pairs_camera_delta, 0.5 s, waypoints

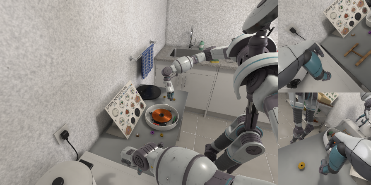R 286 55 1420, 4 83 56, 3 56 -83, 26, tips 24 25 134, 25 89 135, 9 54 92. L -35 379 778, 4 83 56, 77 33 -54, 50, tips 21 -10 153, 21 -106 155, 8 -54 93. Base. Camera 1702, -4 -83 -56

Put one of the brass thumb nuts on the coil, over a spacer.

R: position x=+44 y=-29 z=+59 rotation rx=+0.3 ry=+2.1 rz=+1.2 grip=-5 thumb thumb_x=+1 thumb_y=+4 thumb_z=-1 index index_x=+1 index_y=-4 index_z=-1 middle middle_x=+0 middle_y=+0 middle_z=+0 | L: position x=+0 y=+0 z=+0 rotation rx=-0.1 ry=+0.0 rz=+0.0 grip=-1 thumb thumb_x=+0 thumb_y=+0 thumb_z=+0 index index_x=+0 index_y=+0 index_z=+0 middle middle_x=+0 middle_y=+0 middle_z=-1 | base forward=+0 left=+0 turn_left=+0.0
